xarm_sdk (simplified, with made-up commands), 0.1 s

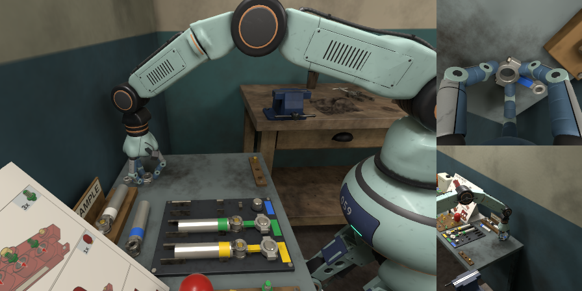R 624 -163 14, 1 0 -100, 99 15 1, 29, tips 0 -25 146, 18 12 145, -17 12 145. Base. Camera 422 414 432, -3 -88 -48, -100 4 -1
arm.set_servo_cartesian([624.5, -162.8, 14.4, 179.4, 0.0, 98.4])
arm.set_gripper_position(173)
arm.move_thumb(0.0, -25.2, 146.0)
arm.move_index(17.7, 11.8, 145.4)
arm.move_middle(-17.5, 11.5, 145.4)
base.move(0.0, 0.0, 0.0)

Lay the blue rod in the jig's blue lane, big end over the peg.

arm.set_servo_cartesian([624.7, -162.9, 14.5, 179.4, 0.0, 98.4])
arm.set_gripper_position(83)
arm.move_thumb(0.0, -10.2, 140.0)
arm.move_index(4.9, 1.1, 138.4)
arm.move_middle(-4.9, 0.4, 138.4)
